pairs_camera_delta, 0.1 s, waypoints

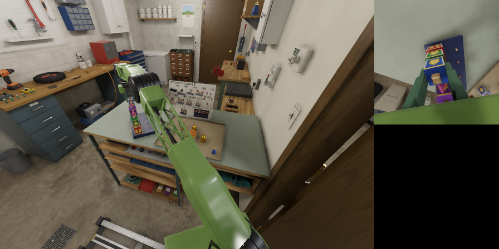R -452 -186 1079, 0 79 61, 92 -24 31, 37. Base. Head -14 38. Camera 691, 0 -79 -61

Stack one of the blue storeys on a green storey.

position x=+0 y=+0 z=+0 rotation rx=+0.0 ry=+0.4 rz=+0.2 grip=+13 | base forward=+0 left=+0 turn_left=+0.0 | head pan=-0.1 tilt=+0.0
